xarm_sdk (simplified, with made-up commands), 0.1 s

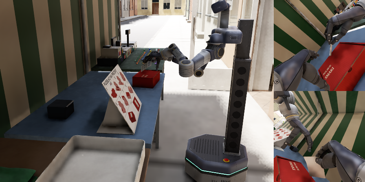R 577 19 984, 47 73 -49, 27 41 87, 0, tips 16 42 124, 21 54 125, 4 51 125, -12 47 120, -28 49 109. L 549 133 967, 43 -1 -90, -84 35 -41, 96, tips 15 13 123, 21 -106 124, 4 -106 126, -12 -107 122, -28 -104 102. Base. Camera 87 2020 1398, 28 -91 -31, -96 -29 -1
right.set_servo_cartesian([576.7, 18.6, 983.6, 119.1, -0.1, 147.0])
right.set_gripper_position(0)
right.move_thumb(15.8, 41.8, 123.8)
right.move_index(21.3, 53.6, 124.9)
right.move_middle(4.5, 51.5, 125.3)
right.move_ring(-11.7, 47.3, 120.3)
right.move_little(-27.6, 49.4, 109.5)
left.set_servo_cartesian([549.1, 132.6, 967.3, -155.6, 8.3, -108.6])
left.set_gripper_position(850)
left.move_thumb(14.9, 12.6, 122.9)
left.move_index(21.1, -105.5, 124.1)
left.move_middle(4.3, -106.3, 125.5)
left.move_ring(-12.4, -107.1, 121.8)
left.move_little(-27.7, -104.4, 102.2)
base.move(0.0, 0.0, 0.0)

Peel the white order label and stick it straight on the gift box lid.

right.set_servo_cartesian([577.4, 19.8, 975.0, 118.7, 0.0, 146.5])
right.move_thumb(16.8, 51.8, 120.4)
right.move_index(20.3, 47.0, 122.0)
right.move_middle(4.7, 46.6, 122.7)
right.move_ring(-11.8, 47.5, 120.4)
right.move_little(-27.0, 49.3, 109.3)
left.set_servo_cartesian([549.0, 132.6, 967.2, -155.6, 8.2, -108.6])
left.move_thumb(15.6, 12.0, 123.5)
left.move_index(21.1, -105.7, 124.0)
left.move_middle(4.5, -106.6, 125.5)
left.move_ring(-12.3, -107.1, 121.9)
left.move_little(-27.7, -104.5, 102.3)
base.move(-0.1, 0.0, 0.0)
